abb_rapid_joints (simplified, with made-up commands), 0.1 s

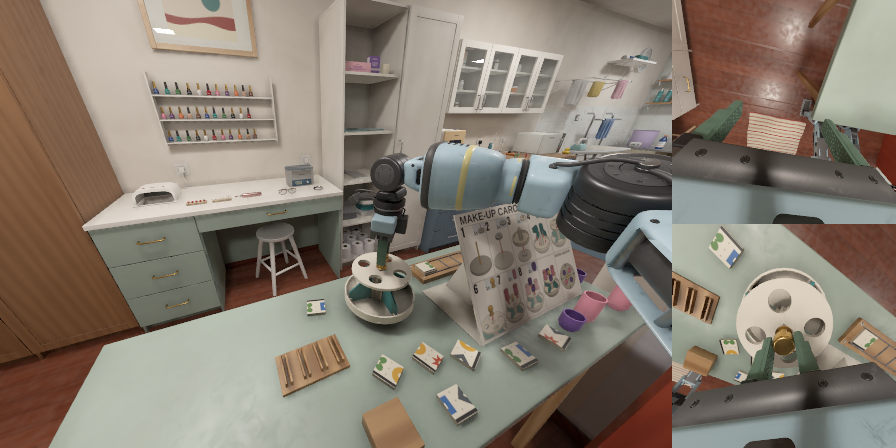R joints 146 41 -116 77 110 -86 166, 600 -313 159, 0 0 -100, 72 -70 0, 28. L joints 138 91 -87 127 -78 107 -142, 344 429 169, 1 0 -100, 0 -100 0, 110. Torso joints 362. Base. Camera 215 -34 474, 83 -33 -44, -37 -93 0
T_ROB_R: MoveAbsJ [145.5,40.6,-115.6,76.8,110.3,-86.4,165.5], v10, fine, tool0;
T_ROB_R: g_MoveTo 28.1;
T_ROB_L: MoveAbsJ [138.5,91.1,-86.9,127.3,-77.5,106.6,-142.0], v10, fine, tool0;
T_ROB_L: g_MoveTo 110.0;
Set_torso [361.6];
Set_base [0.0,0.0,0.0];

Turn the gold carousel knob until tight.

T_ROB_R: MoveAbsJ [145.5,40.6,-115.7,76.9,110.2,-86.3,165.4], v20, fine, tool0;
T_ROB_R: g_MoveTo 43.1;
Set_base [-0.1,0.0,0.0];
